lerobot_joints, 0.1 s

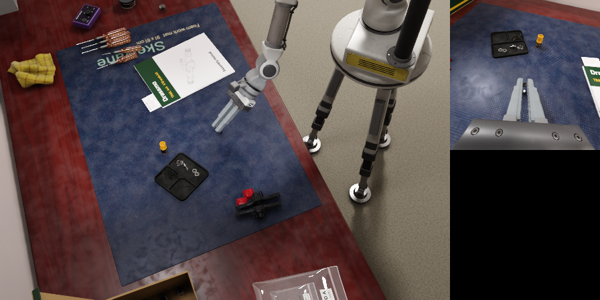R joints -41 49 22 108 24 -26 145, 361 546 52, 41 62 -67, 84 -55 0, 9. Torso joints 217. Camera -109 1380 1456, 25 -46 -85, -91 -42 -4
{"j1.pos": -41.0, "j2.pos": 48.9, "j3.pos": 22.1, "j4.pos": 107.9, "j5.pos": 24.0, "j6.pos": -25.8, "j7.pos": 145.1, "grip.pos": 12, "t1.pos": 217.5}

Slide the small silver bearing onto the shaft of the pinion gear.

{"j1.pos": -40.6, "j2.pos": 49.7, "j3.pos": 22.4, "j4.pos": 107.8, "j5.pos": 23.3, "j6.pos": -26.3, "j7.pos": 145.2, "grip.pos": 1, "t1.pos": 217.5}
